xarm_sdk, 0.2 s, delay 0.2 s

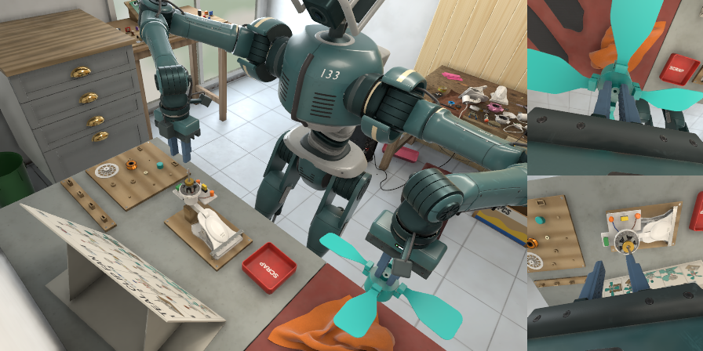R 425 -153 1041, 0 0 -100, -13 99 0, 34. L 386 415 1076, -1 -1 -100, 2 -100 1, 13. Base. Camera 821 459 1615, -58 -47 -67, -68 73 7
right.set_servo_cartesian([424.7, -153.0, 1040.9, 180.0, -0.2, -172.6])
right.set_gripper_position(264)
left.set_servo_cartesian([386.3, 414.7, 1076.0, 179.7, 0.3, 0.9])
left.set_gripper_position(99)
base.move(0.0, 0.0, 0.0)

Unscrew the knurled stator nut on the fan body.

right.set_servo_cartesian([424.9, -126.2, 990.4, 179.5, -0.1, -179.1])
left.set_servo_cartesian([386.3, 414.6, 1076.4, 179.6, 0.3, 0.9])
left.set_gripper_position(0)
